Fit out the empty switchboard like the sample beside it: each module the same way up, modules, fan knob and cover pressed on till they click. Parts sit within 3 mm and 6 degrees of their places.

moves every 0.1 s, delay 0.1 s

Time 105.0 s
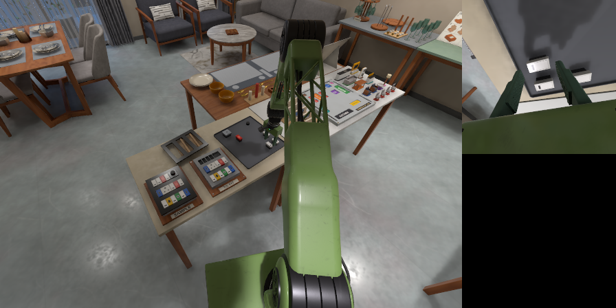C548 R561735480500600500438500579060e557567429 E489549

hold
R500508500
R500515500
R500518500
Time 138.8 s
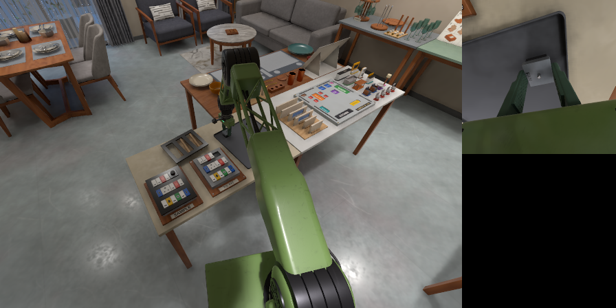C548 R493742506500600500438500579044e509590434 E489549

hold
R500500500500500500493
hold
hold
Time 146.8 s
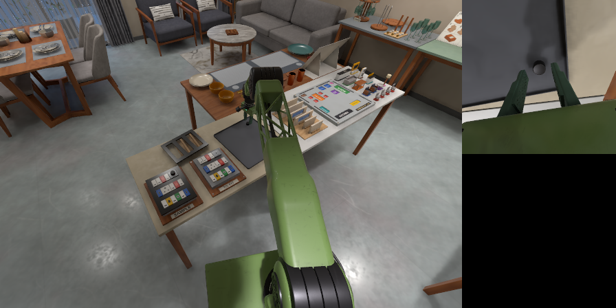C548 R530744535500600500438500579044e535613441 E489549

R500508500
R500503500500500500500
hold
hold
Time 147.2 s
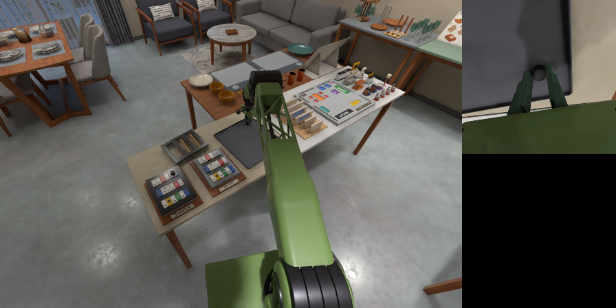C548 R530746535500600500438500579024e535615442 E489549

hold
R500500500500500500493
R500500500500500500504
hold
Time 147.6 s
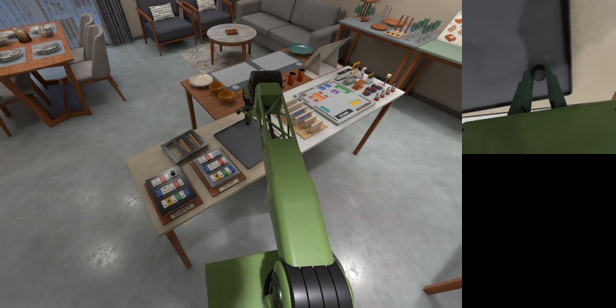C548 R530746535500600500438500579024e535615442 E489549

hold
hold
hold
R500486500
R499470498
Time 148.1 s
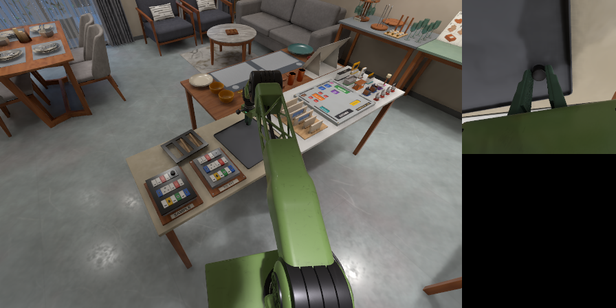C548 R530745535500600500438500579024e535613441 E489549

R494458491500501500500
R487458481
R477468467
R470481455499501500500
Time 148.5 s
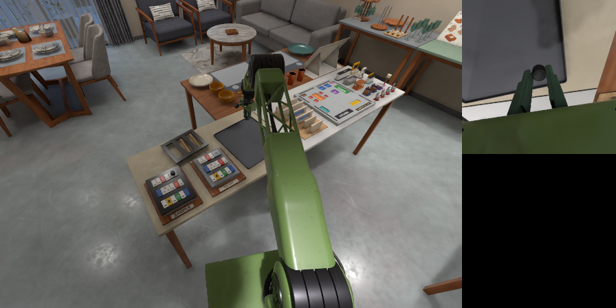C548 R524728527500600501439499579025e531591437 E489549

R467493450
R465498448499501500500
R465500447500502500500
R465500447
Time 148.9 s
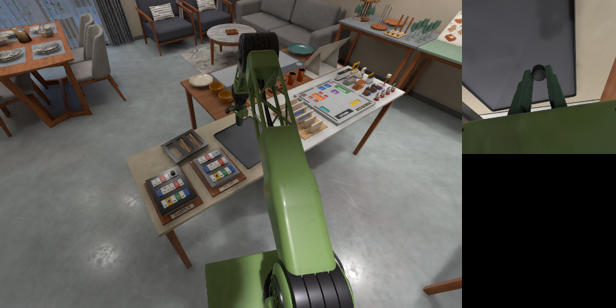C548 R509726504500600501441499581024e520574431 E489549

R466500448499501500500
R465500448499501500500
R465501448499501500500
R466501448499501500500
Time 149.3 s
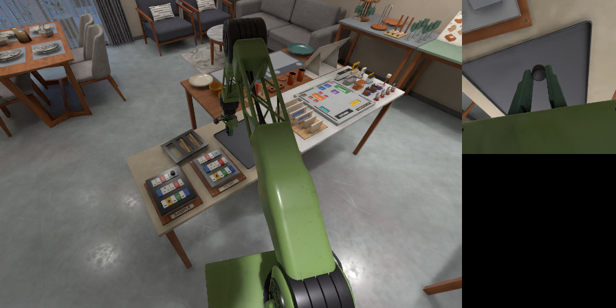C548 R494726481500600501442499582024e507563424 E489549

R468501452499502500500
R470501457
R476503464
R481506471
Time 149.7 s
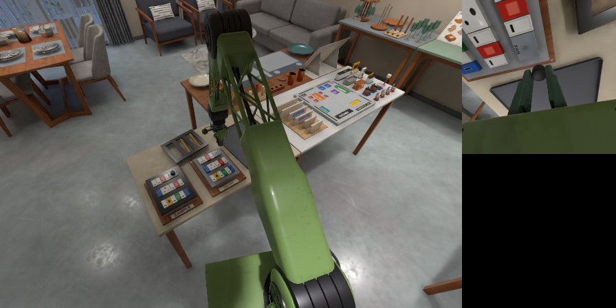C548 R483727464500600501444500583024e498558419 E489549

R488510482500501500500
R495511492
R499508498
hold
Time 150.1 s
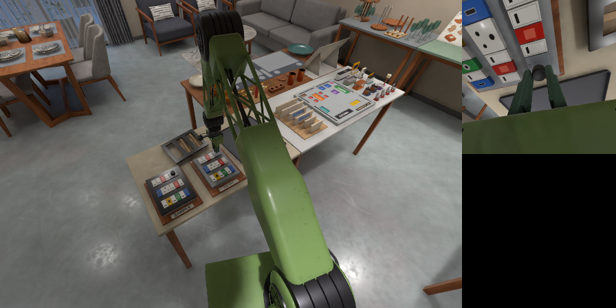C548 R478731457501600501445500583024e492560417 E489549

hold
hold
R500503500
R500505500499500501500
R500505501
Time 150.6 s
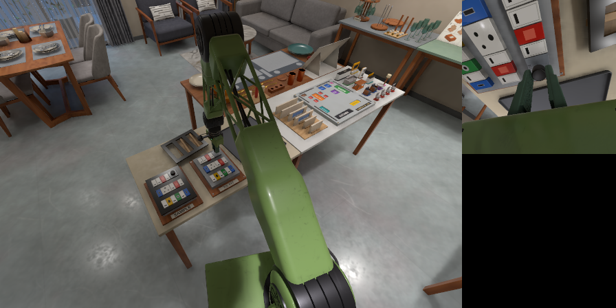C548 R478732457500600500445500583024e492561418 E489549

R500504501500500500500
R500504500
R500504499
R500503500
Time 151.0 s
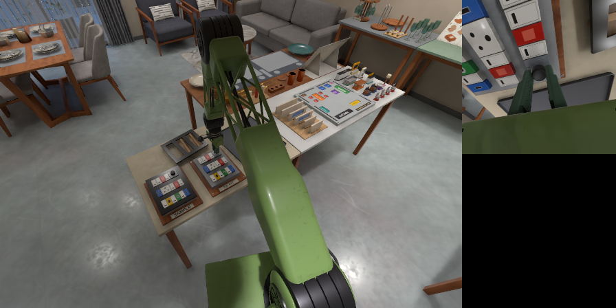C548 R478733457500600500445500583024e492562419 E489549

hold
hold
R500502500
R500505500
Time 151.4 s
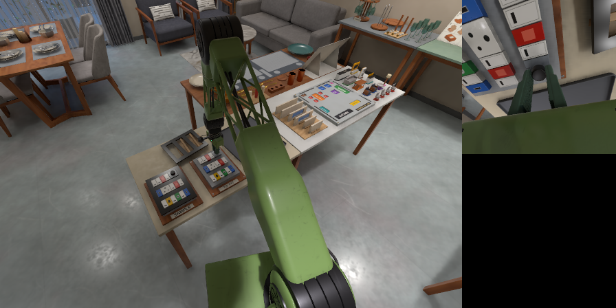C548 R478734457500600500445500583024e492563419 E489549

R500506500
R500506500
R499507500
R499509500
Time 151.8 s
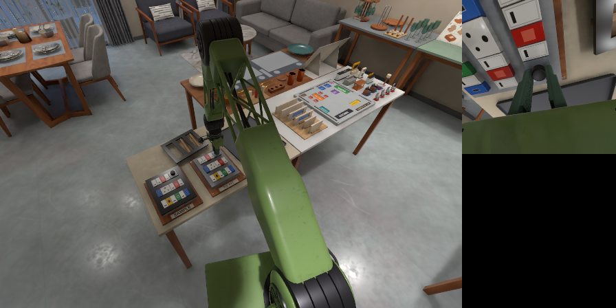C548 R478735458500600500445500583023e491564420 E489549

R499505500
R500500500
R500499500
hold
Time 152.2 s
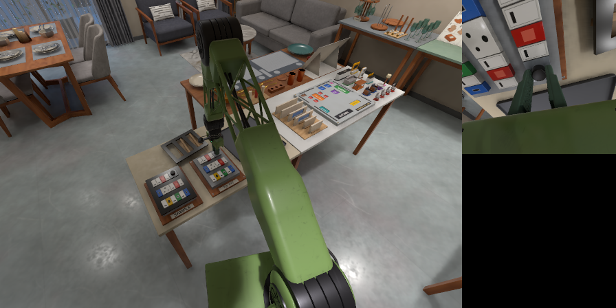C548 R479735457500600500445500583024e492563419 E489549

hold
R499499500500500500510
hold
hold
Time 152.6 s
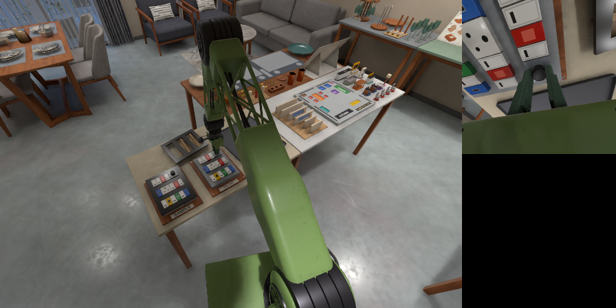C548 R478735457500600500445500583027e492563419 E489549

hold
R500493500500499500540
R500482500500497500540
R492475503500491500540
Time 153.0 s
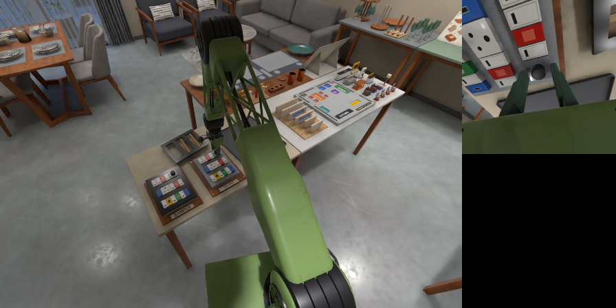C548 R478732457500600500443500582054e492560418 E489549

R478475508500483500540
R464483512500474500536
R456491515500465500500
R452497517500460500500
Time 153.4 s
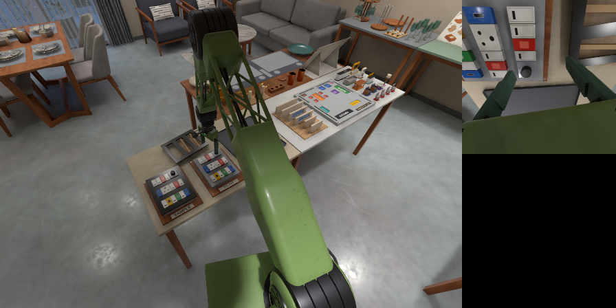C548 R464724462500600500416500555104e484557414 E489549

R450500517500459500500
R450500516500459500500
R450500516500459500500
R452500516500459500500
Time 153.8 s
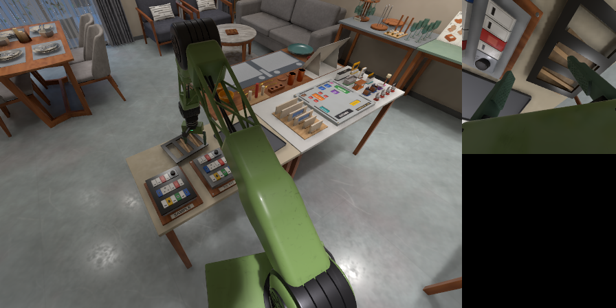C548 R445723468500600500400500503104e475562412 E489549

R456502515500458501500
R463502513501462501500
R469504510501468500500
R478506507500477500500
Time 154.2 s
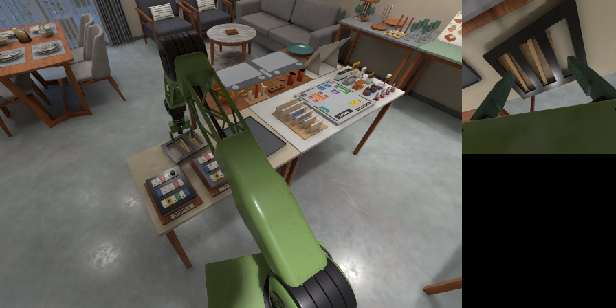C548 R426724475500600500418500443104e463572410 E489549

R489509504500486500500
R496508502500493501500
hold
hold
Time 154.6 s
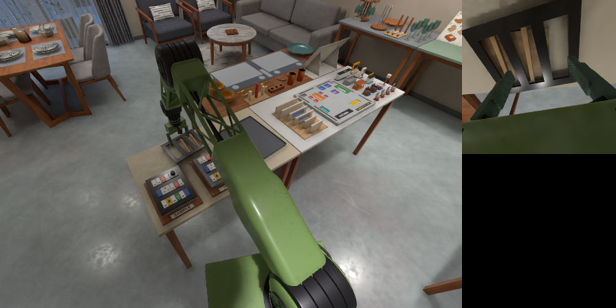C548 R423727476500600500427500432104e461576411 E489549

hold
R506500505501501500500
R511500510501502500500
R511500510500502500500
R507500507
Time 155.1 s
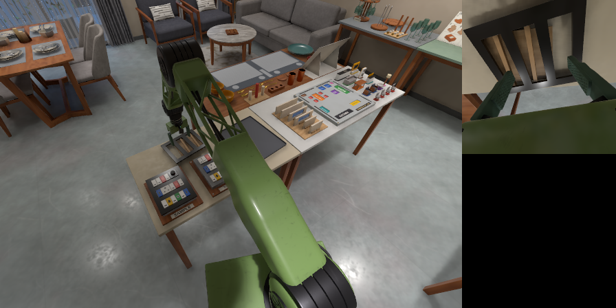C548 R425727478500600501426500433104e463577412 E489549

R504500504
R502500501
hold
hold
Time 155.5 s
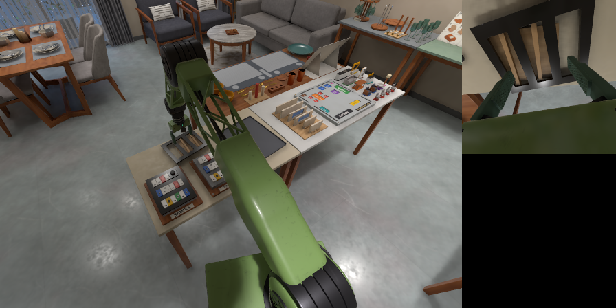C548 R427727480500600500425500434104e464577413 E489549

R500513500
R500526500
R500530500
R500523501
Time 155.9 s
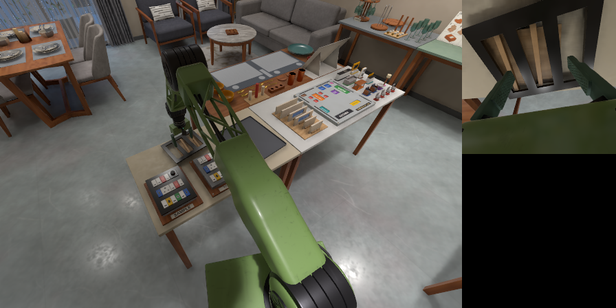C548 R427734479500600500425500434104e464581414 E489549

R500516500
R500512500500501500481
R500506500
hold
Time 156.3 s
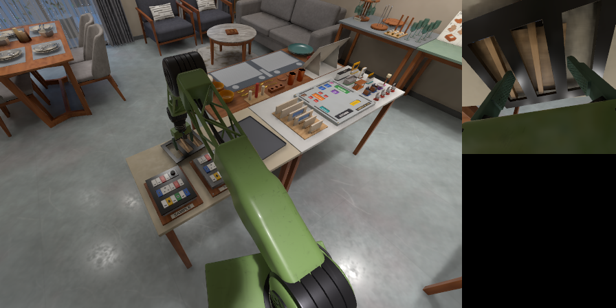C548 R427741480500600500425500434097e463588416 E489549

hold
hold
hold
hold
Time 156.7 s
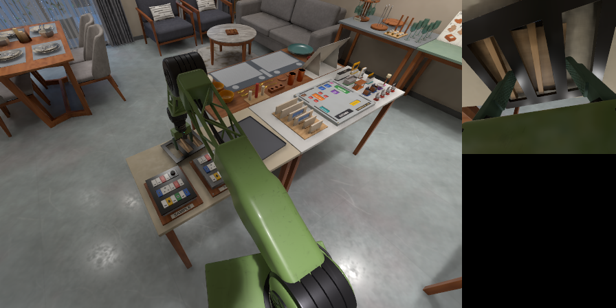C548 R427741480500600500425500434096e463588416 E489549

hold
R500485500500498499500
R501469498500496499500
R511459489500489500500
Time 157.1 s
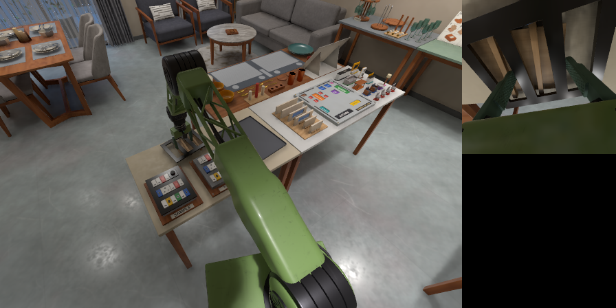C548 R427737480500600500426501433096e463586415 E489549

R523463480500482500500
R534476472500474500500
R541489465499469500500
R544497462499467499500
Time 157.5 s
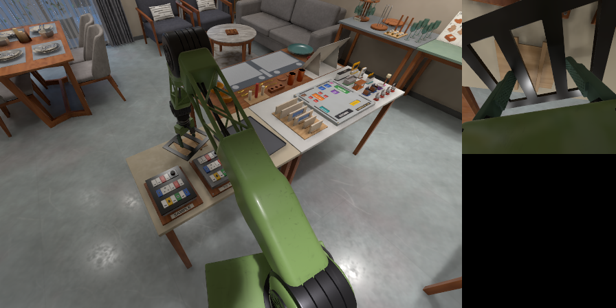C548 R438724470500600501451501413096e468568411 E489549

R545499461499466499500
R545500461499466500500
R544500462499466500500
R544500462500466499500
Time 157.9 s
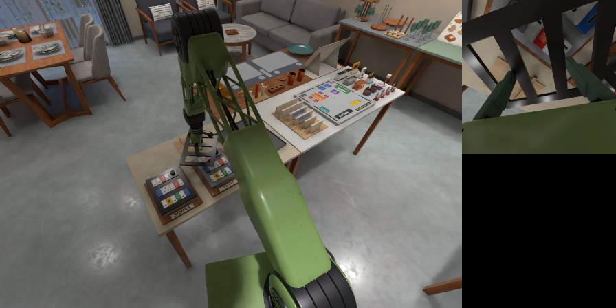C548 R460724451500600500507500400096e479554410 E489549

R542500463500467499500
R536501469499471500500
R529503476499477500500
R518507484500485499500
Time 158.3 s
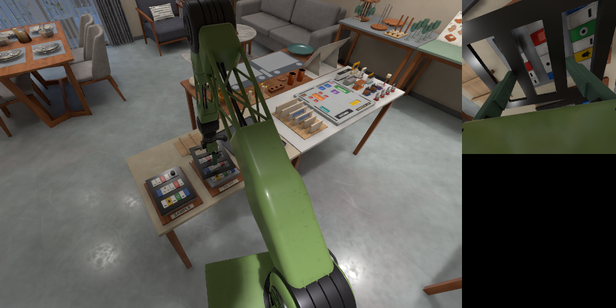C548 R475724439500600500546500411096e486550410 E489549

R509509491500492499500
R503507497
hold
hold
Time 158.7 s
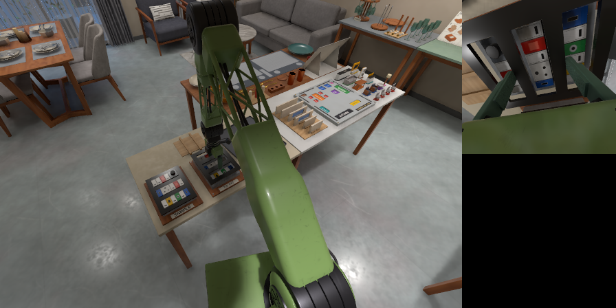C548 R479727435500600500555500416096e488551412 E489549

hold
R500505501
R500511501
R500512501
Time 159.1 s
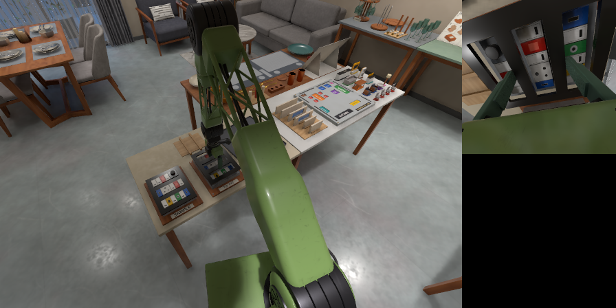C548 R479730436500600500555500416096e487553413 E489549

R500509500
R500506500500499501500
R500506501
R500503501500500500500
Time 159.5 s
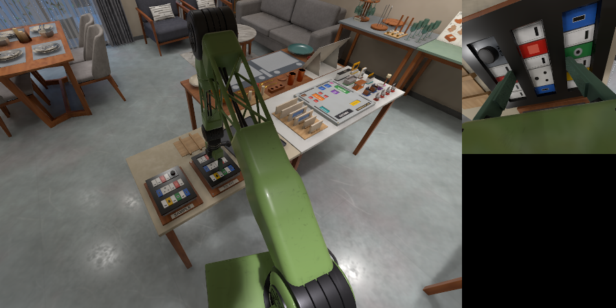C548 R479733436500600500555500417096e487556414 E489549

hold
hold
hold
R500500500500500500510
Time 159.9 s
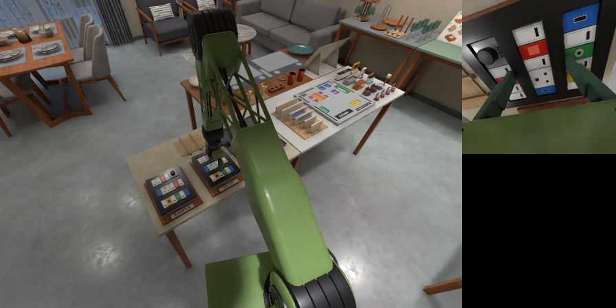C548 R479734436500600500555500417096e487557414 E489549

hold
R500499500
hold
hold
hold
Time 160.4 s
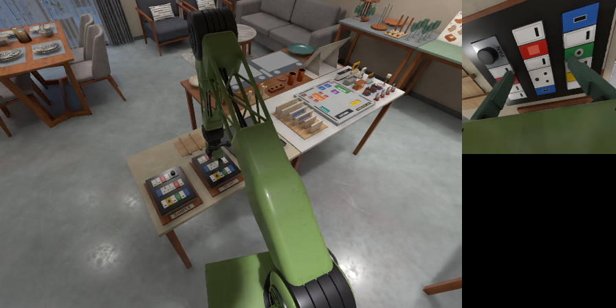C548 R479733436500600500555500417104e487557414 E489549

R500500500500500500460
R500500500500500500460
R500500500500500500460
R500500500500500500469
hold
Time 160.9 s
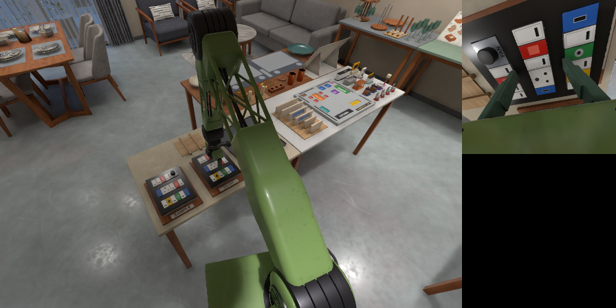C548 R479733436500600500555500417078e487557414 E489549

hold
R500502500
R500506500
R500508500
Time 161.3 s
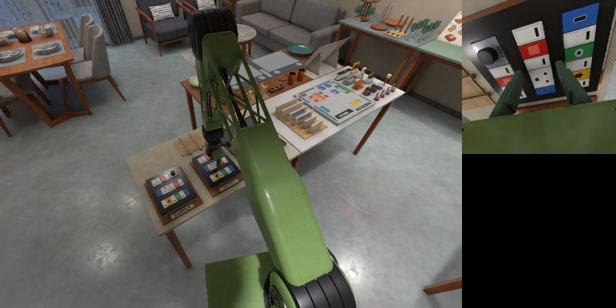C548 R479734436500600500555500417061e487558415 E489549

R500507499
R500506499
R500506500
R500508500
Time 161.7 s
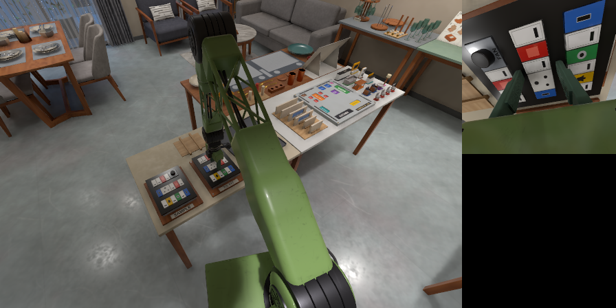C548 R479736436500600500555500417061e487559416 E489549

R500511500
R500513500
R500515501
R500511501
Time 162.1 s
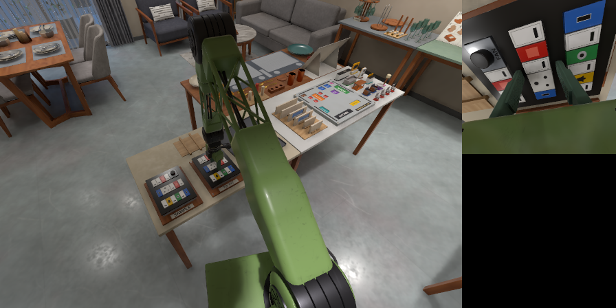C548 R479737436500600500555500417060e486560416 E489549

R500502501
R499498500
R500497500
hold
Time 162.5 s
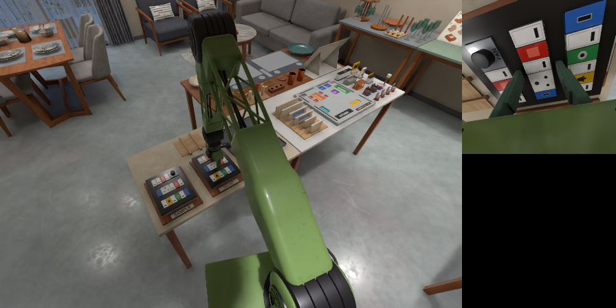C548 R479736436500600500555500417061e487559415 E489549

hold
hold
R500489500500500500519
R500476500
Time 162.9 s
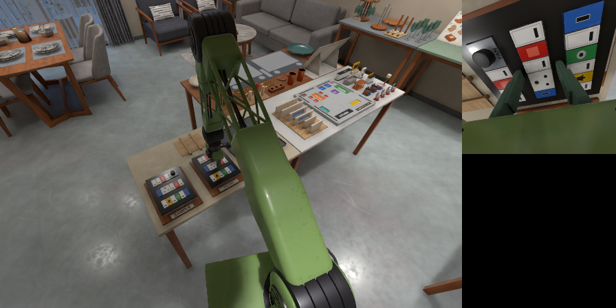C548 R479736436500600500555500417061e487559415 E489549

R500464500
R499457500
R500450500
R501447500
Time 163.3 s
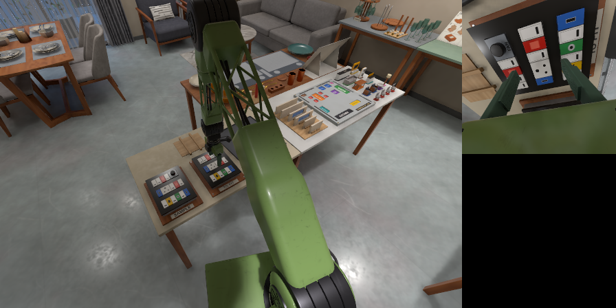C548 R479722436500600500555500417080e489546409 E489549

R504451503
R508461506
R513476509
R516491510
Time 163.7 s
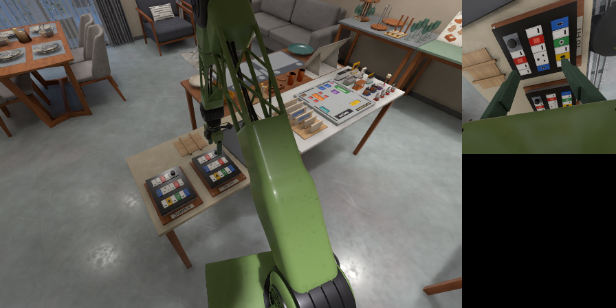C548 R481700437500600500555500417080e496528399 E489549

R511499508
R504500503
hold
hold
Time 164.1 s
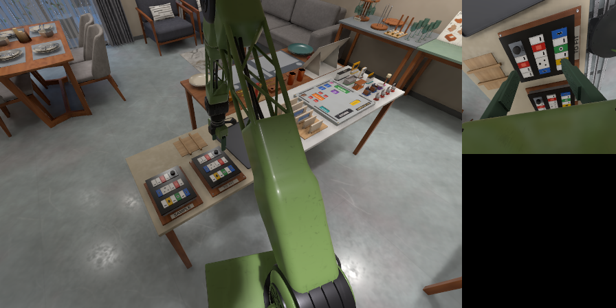C548 R485698440500600500555500417080e499528399 E489549

hold
hold
hold
hold
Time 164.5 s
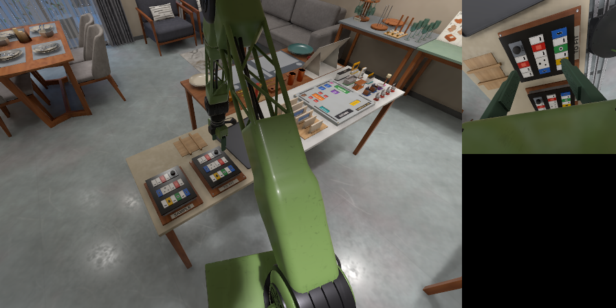C548 R485698440500600500555500417080e499528399 E489549

hold
hold
hold
hold
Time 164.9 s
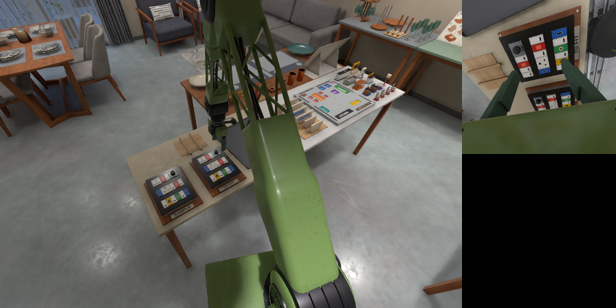C548 R485698440500600500555500417080e499528399 E489549

done
